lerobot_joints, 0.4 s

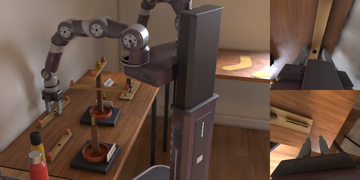R joints 6 36 50 72 0 21 116, 449 -231 103, 0 0 -100, 85 -52 1, 30. L joints 26 77 8 70 0 24 92, 472 394 17, 0 0 -100, 88 48 0, 52. Torso joints 779. Base. Camera -903 1137 856, 64 -63 -43, -70 -71 -1
{"right_j1.pos": 6.2, "right_j2.pos": 36.3, "right_j3.pos": 50.2, "right_j4.pos": 71.6, "right_j5.pos": -0.5, "right_j6.pos": 21.5, "right_j7.pos": 115.8, "right_grip.pos": 32, "left_j1.pos": 26.5, "left_j2.pos": 77.5, "left_j3.pos": 8.2, "left_j4.pos": 70.2, "left_j5.pos": 0.0, "left_j6.pos": 24.0, "left_j7.pos": 91.9, "left_grip.pos": 56, "t1.pos": 779.3, "forward.pos": 0.0, "left.pos": 0.0, "turn_left.pos": 0.0}

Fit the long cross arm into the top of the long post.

{"right_j1.pos": 6.2, "right_j2.pos": 36.3, "right_j3.pos": 50.2, "right_j4.pos": 71.6, "right_j5.pos": -0.5, "right_j6.pos": 21.5, "right_j7.pos": 115.8, "right_grip.pos": 32, "left_j1.pos": 26.5, "left_j2.pos": 77.9, "left_j3.pos": 8.2, "left_j4.pos": 69.8, "left_j5.pos": 0.0, "left_j6.pos": 24.0, "left_j7.pos": 91.9, "left_grip.pos": 13, "t1.pos": 779.3, "forward.pos": 0.0, "left.pos": 0.1, "turn_left.pos": 0.0}
